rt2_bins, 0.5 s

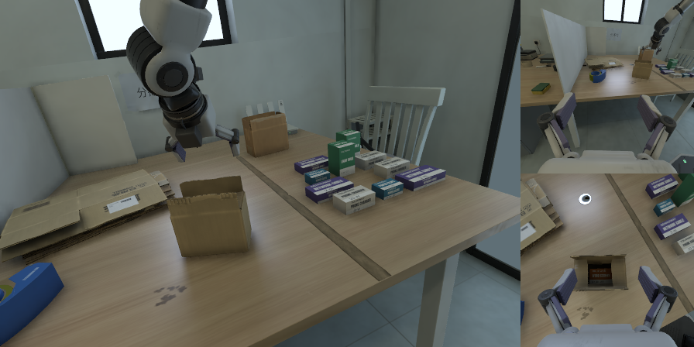R 692 -366 216, 23 -58 -78, -93 -36 -1, 96. L 609 355 256, 57 -82 -7, -82 -57 0, 96. Camera 385 55 369, 40 -83 -38, -91 -38 -13

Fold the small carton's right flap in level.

0 115 130 144 128 128 128 0 128 128 128 128 128 128 0
